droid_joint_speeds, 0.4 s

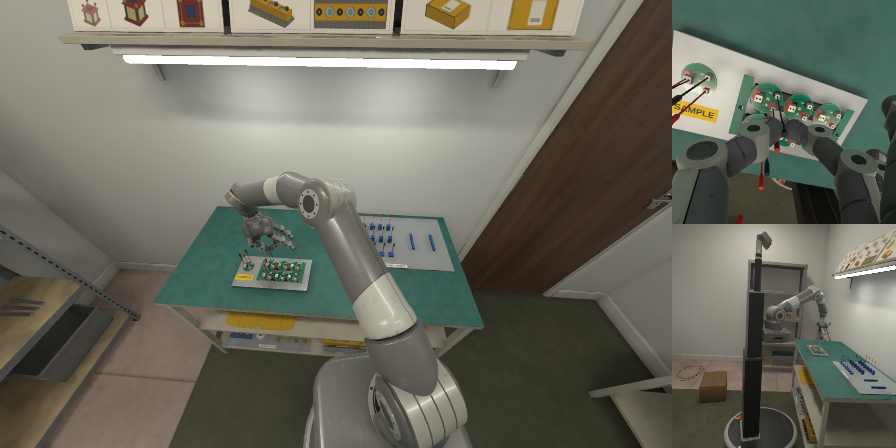R joints -17 59 31 67 -57 78 114, 640 355 152, 1 -10 -99, 10 -99 11, 0, tips 0 -13 175, 30 99 175, 0 10 177, -30 99 175. Torso joints 826. Base. Head -7 46. Camera 20 147 897, 69 -9 -72, -12 -99 0

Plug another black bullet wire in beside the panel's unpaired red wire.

[0.00, 0.04, -0.01, 0.00, 0.00, -0.04, 0.02, 1.00, 0.000, 0.025, -0.016, 0.000, -0.007, 0.001, 0.000, -0.038, -0.027, 0.000, 0.001, -0.002, 0.000, 0.000, 0.000, 0.000, 0.00, 0.00]
